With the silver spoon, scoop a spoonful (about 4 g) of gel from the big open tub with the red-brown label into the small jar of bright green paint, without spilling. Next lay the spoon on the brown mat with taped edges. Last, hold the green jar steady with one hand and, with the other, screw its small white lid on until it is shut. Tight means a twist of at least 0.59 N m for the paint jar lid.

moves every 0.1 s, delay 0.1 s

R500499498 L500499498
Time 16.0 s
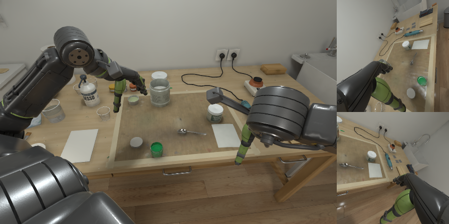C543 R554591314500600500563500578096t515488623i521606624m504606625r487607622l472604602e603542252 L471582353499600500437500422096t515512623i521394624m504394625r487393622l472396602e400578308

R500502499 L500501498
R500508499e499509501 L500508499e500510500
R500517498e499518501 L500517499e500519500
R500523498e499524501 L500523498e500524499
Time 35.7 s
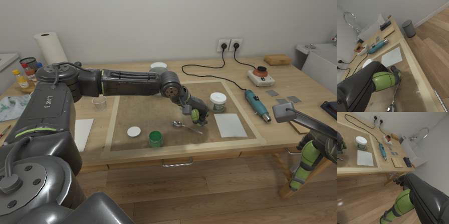C542 R573584297500600500563500578096t515488623i521606624m504606625r487607622l472604602e616539229 L525618363500600500405500469000t534442586i517444627m505455584r489458583l475458580e430558339

Lt489512496i500504499m501502493l504502482
Li500504499m500500495r501500494l500500493
L500500498t498502499i500503499m500500496l500500496
L498504498i500503499r500500498
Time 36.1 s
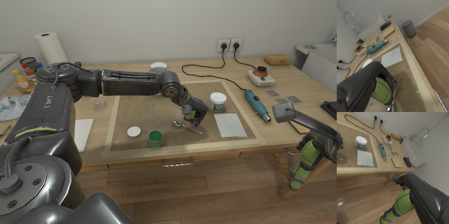C542 R573584297500600500563500578096t515488623i521606624m504606625r487607622l472604602e616539229 L525618363500600500405500469000t523455581i517450625m506456575r490460567l478461560e430558339

L496509498
L494514497t499500499
L494517497
L496515498
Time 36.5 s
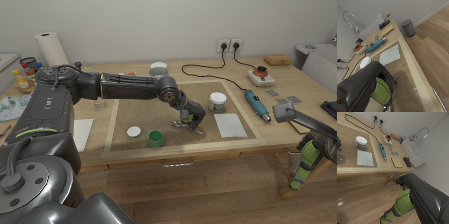C542 R573584297500600500563500578096t515488623i521606624m504606625r487607622l472604602e616539229 L523624363500600500405500469000t521456580i517452625m506457574r490460566l478461560e428560338

L498511499
L500507498
L501503499
L503501502
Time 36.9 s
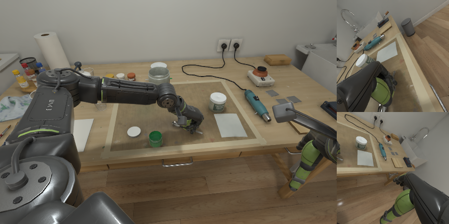C542 R573584297500600500563500578096t515488623i521606624m504606625r487607622l472604602e616539229 L523628363500600500405500469000t521456580i517452625m506457574r490460566l478461560e429561338

L505499506
L506498509
L507499513e510498504
L507499517e513498505
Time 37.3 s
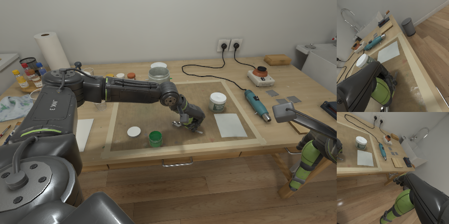C542 R573584297500600500563500578096t515488623i521606624m504606625r487607622l472604602e616539229 L525629367500600500405500469000t521456580i517452625m506457574r490460566l478461560e432561340

L506498520
L504498522
L501499523
L497499523
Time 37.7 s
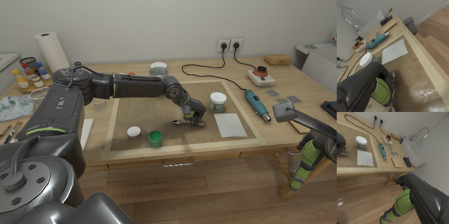C542 R573584297500600500563500578096t515488623i521606624m504606625r487607622l472604602e616539229 L527628377500600500405500469000t521456580i517452625m506457574r490460566l478461560e437562341

L494499523
L492499521
L490498520
L486498519
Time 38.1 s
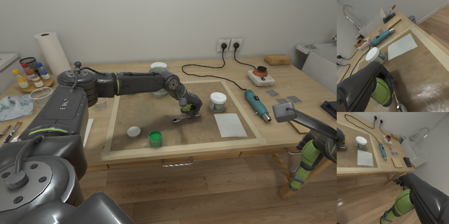C542 R573584297500600500563500578096t515488623i521606624m504606625r487607622l472604602e616539229 L523628387500600500405500469000t521456580i517452625m506457574r490460566l478461560e439563342

L483499517
L481499514
L480498511
L478498509
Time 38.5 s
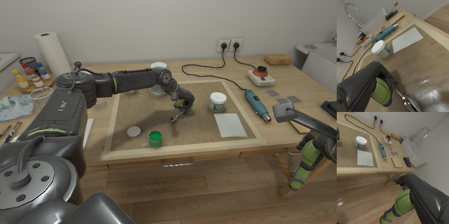C542 R573584297500600500563500578096t515488623i521606624m504606625r487607622l472604602e616539229 L515628394500600500405500469000t521456580i517452625m506457574r490460566l478461560e436564341

L477499506e489497497
L477499503
L478498501
L481498498
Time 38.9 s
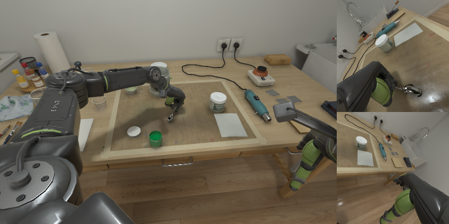C542 R573584295500600500563500578096t515488623i521606624m504606625r487607622l472604602e616540226 L507629393500600500405500469000t521456580i517452625m506457574r490460566l478461560e432564337

L485499496
L489499496
L493498497
L498496499
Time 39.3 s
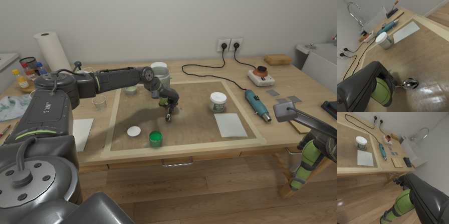C542 R573584295500600500563500578096t515488623i521606624m504606625r487607622l472604602e616540226 L501629393500600500405500469000t521456580i517452625m506457574r490460566l478461560e427564335

L503494500
L505488500500499500500
L504484500498498500500
L500483501495497498500
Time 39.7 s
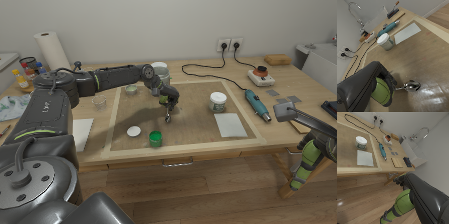C542 R573584295500600500563500578096t515488623i521606624m504606625r487607622l472604602e616540226 L501625393500600499405500468000t521456580i517452625m506457574r490460566l478461560e427562335

L496485501492495496500
L492489501489493496500
L491491501488493495500
L493494500490494496500
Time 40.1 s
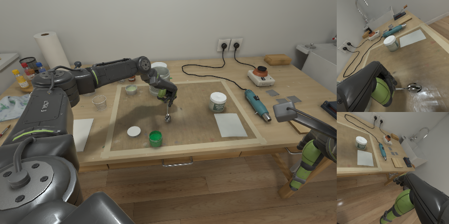C542 R573584295500600500563500578096t515488623i521606624m504606625r487607622l472604602e616540226 L499620393508598484409501460000t521456580i517452625m506457574r490460566l478461560e427562335

L495496500494496498500
L499497499497498499500
hold
hold
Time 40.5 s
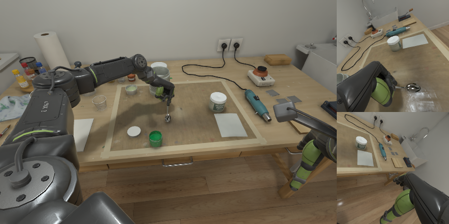C542 R573584295500600500563500578096t515488623i521606624m504606625r487607622l472604602e616540226 L498619393511597478410500456000t521456580i517452625m506457574r490460566l478461560e427563335

hold
L500501503503500502500
L500504508506500503500
L501507514510500504500
L501510518512500506500
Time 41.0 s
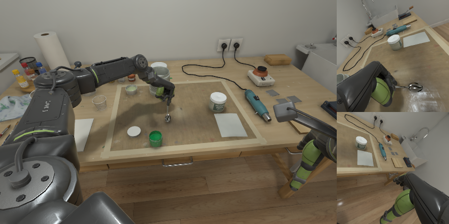C542 R573584295500600500563500578096t515488623i521606624m504606625r487607622l472604602e616540226 L498621396508598484410500456000t521456580i517452625m506457574r490460566l478461560e429563336

L501511517511501506500
L501510514510501504500e508501503
L501510507506500502500e505500501
L500507502
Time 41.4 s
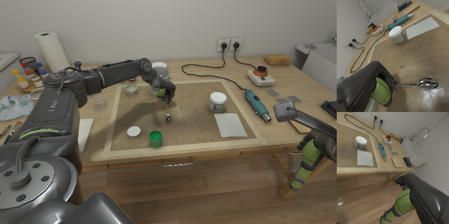C542 R573584295500600500563500578096t515488623i521606624m504606625r487607622l472604602e616540226 L498626404501600499410500457000t521456580i517452625m506457574r490460566l478461560e432563337

L499506499501500501500
L500504498
hold
hold
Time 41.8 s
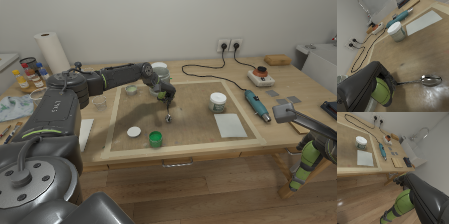C542 R573584297500600500563500578096t515488623i521606624m504606625r487607622l472604602e616539229 L498628407500600500410500456000t521456580i517453624m506457574r490460566l478461560e433564339

L498500497
L496500495
L494500492
L491500490
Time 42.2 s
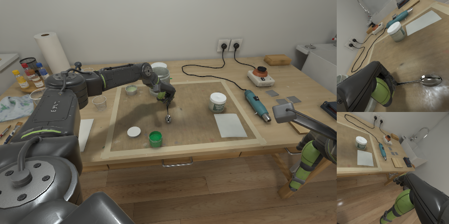C542 R573584297500600500563500578096t515488623i521606624m504606625r487607622l472604602e616539229 L497628407500600501410500456000t521456580i517453624m506457574r490460566l478461560e430564339

L490500489
L490500489
L491500489
L491500490
